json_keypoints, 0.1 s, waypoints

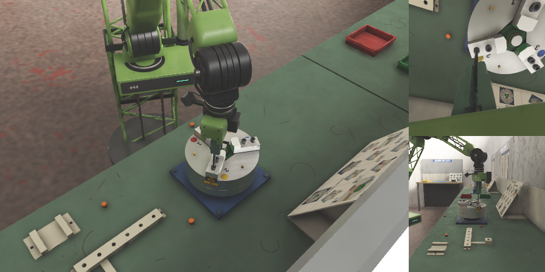R 853 83 197, 0 0 -100, -85 53 0, 5. Base. Camera 1393 -103 838, -67 19 -72, 25 97 2
{"arm": {"points": [853.7, 82.4, 316.5, 864.2, 75.7, 196.5, 842.7, 89.3, 196.5]}, "base": [0.0, 0.0, 0.000]}

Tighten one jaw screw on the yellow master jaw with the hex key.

{"arm": {"points": [853.3, 82.7, 316.9, 862.4, 79.3, 196.9, 843.7, 86.3, 196.9]}, "base": [0.1, -0.1, 0.000]}
